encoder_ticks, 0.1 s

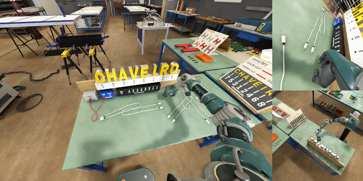R joints 47 55 -46 62 -88 72 92, 577 -400 61, 13 -21 -97, 22 96 -17, 10, tips 17 29 106, 17 66 108, 6 43 74, -10 40 66, -21 39 60. Torso joints 764. Base. Head -11 46. Camera 133 -22 667, 68 -14 -72, -20 -98 0
2578,2669,1530,2751,1046,2863,3099,10,17,29,106,17,66,108,6,43,74,-10,40,66,-21,39,60,764,0,0,2048,1918,2569

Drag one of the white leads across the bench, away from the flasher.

2486,2690,1653,2677,1093,2837,3235,10,17,29,106,18,66,108,6,43,74,-10,40,66,-21,39,60,766,0,0,2048,1918,2569
